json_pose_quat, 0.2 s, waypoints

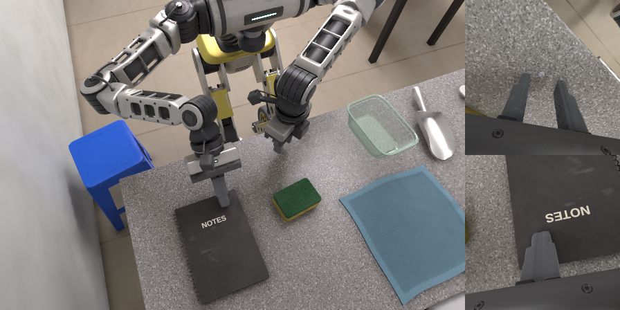R 552 -278 29, 64 0 -77, 1 -100 1, 0. L 464 -91 31, 0 0 -100, -50 87 0, 30. Camera 807 -338 691, -47 16 -87, 34 94 -2
{"right": {"position": [0.552, -0.278, 0.029], "rotation": [0.002, 0.941, 0.004, 0.339], "gripper": 0.000}, "left": {"position": [0.464, -0.091, 0.031], "rotation": [0.000, -0.257, 0.966, 0.000], "gripper": 0.030}}

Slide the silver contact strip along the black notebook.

{"right": {"position": [0.540, -0.279, 0.027], "rotation": [0.002, 0.945, 0.005, 0.326]}, "left": {"position": [0.464, -0.092, 0.032]}}
